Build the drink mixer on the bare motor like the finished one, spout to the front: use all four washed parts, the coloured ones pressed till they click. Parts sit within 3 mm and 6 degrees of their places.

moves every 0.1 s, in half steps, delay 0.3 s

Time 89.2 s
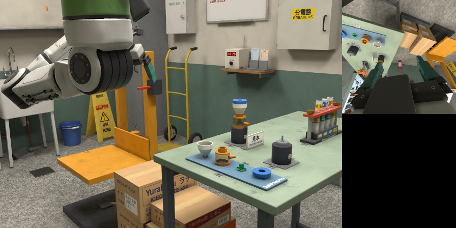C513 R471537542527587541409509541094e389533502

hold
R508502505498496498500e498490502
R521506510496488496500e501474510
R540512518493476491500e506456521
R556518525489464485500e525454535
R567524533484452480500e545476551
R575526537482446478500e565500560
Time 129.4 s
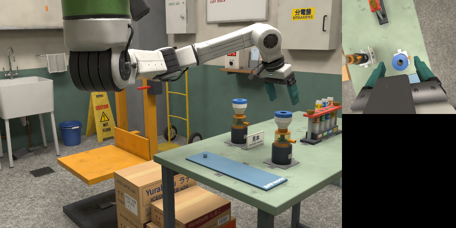C513 R592554539536590524555500417080e491521529

R487464491e500498500
R491476493e504502498
hold
R498496500
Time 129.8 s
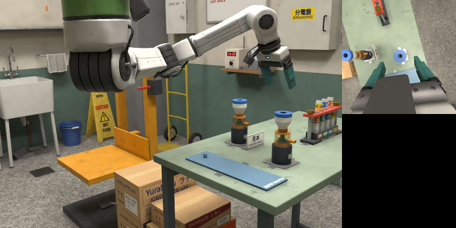C513 R588541537536590524555500417080e490519530

hold
hold
hold
hold
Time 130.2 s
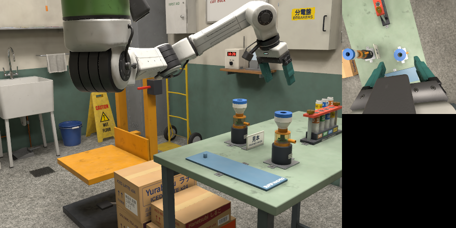C513 R587539536536590524555500417080e491519530

hold
hold
hold
hold
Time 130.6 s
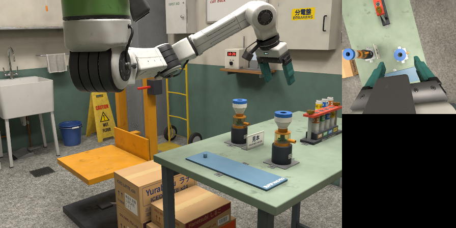C513 R587539536536590524555500417080e491519530

hold
hold
hold
hold
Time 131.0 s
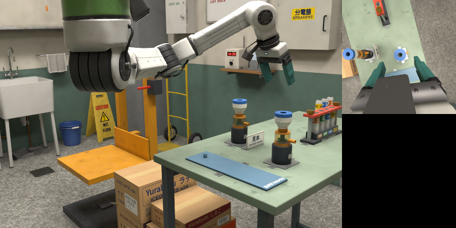C513 R587539536536590524555500417080e491519530

done
